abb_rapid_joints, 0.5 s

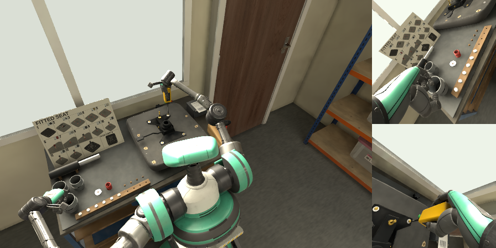R joints 129 19 -92 47 -107 81 -145, 754 -195 1020, -2 -13 -99, 98 -19 1, 36, tips 14 20 124, 21 71 125, 3 71 125, -13 71 122, -28 86 110. L joints 85 120 -62 104 128 -67 -46, 391 520 906, 0 1 -100, -87 49 0, 10, tips 17 -29 106, 18 -65 107, 6 -43 74, -10 -40 66, -21 -39 59. Torso joints 113. Base. Camera -294 310 1914, 60 -38 -71, -52 -86 2
T_ROB_R: MoveAbsJ [129.1,19.4,-91.9,47.0,-107.1,81.4,-144.7], vmax, fine, tool0;
T_ROB_R: g_MoveTo 35.6;
T_ROB_R: Set_thumb [14.0,20.2,124.3];
T_ROB_R: Set_index [20.8,70.6,125.4];
T_ROB_R: Set_middle [3.5,71.2,125.4];
T_ROB_R: Set_ring [-12.8,70.8,122.0];
T_ROB_R: Set_little [-27.9,85.8,109.8];
T_ROB_L: MoveAbsJ [84.5,119.6,-62.1,104.4,128.4,-66.6,-46.3], vmax, fine, tool0;
T_ROB_L: g_MoveTo 9.6;
T_ROB_L: Set_thumb [17.2,-29.3,106.3];
T_ROB_L: Set_index [17.6,-64.8,107.4];
T_ROB_L: Set_middle [6.2,-43.2,73.7];
T_ROB_L: Set_ring [-9.8,-40.4,65.8];
T_ROB_L: Set_little [-21.0,-39.4,59.3];
Set_torso [112.9];
Set_base [0.0,0.0,0.0];

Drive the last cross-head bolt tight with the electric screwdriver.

T_ROB_R: MoveAbsJ [128.6,19.4,-92.1,47.5,-107.4,80.9,-144.1], vmax, fine, tool0;
T_ROB_R: g_MoveTo 20.1;
T_ROB_R: Set_thumb [15.8,61.1,108.3];
T_ROB_R: Set_index [20.8,47.7,118.4];
T_ROB_R: Set_middle [4.4,58.7,121.2];
T_ROB_R: Set_ring [-11.7,63.5,120.5];
T_ROB_R: Set_little [-27.7,85.8,109.8];
T_ROB_L: MoveAbsJ [84.5,119.7,-62.1,104.4,128.4,-66.6,-46.4], vmax, fine, tool0;
T_ROB_L: g_MoveTo 10.2;
T_ROB_L: Set_thumb [17.1,-29.2,106.3];
T_ROB_L: Set_index [17.3,-64.8,107.2];
T_ROB_L: Set_middle [6.1,-43.2,73.2];
T_ROB_L: Set_ring [-9.8,-40.4,65.3];
T_ROB_L: Set_little [-21.6,-39.4,59.7];
Set_base [0.0,0.1,0.0];
